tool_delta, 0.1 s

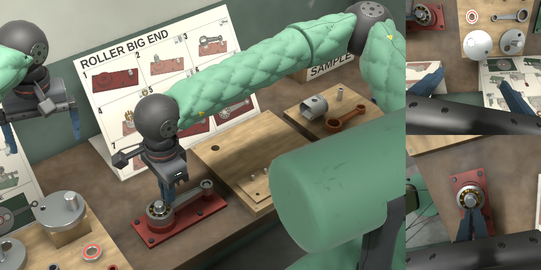R -115 812 755, 0 100 0, -56 0 83, 6. L -340 660 773, -5 100 0, -94 -5 -33, 110. Camera 1743, -3 65 76, 100 5 0

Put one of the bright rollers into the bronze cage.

R500500504500500500494 L501501500500500500500
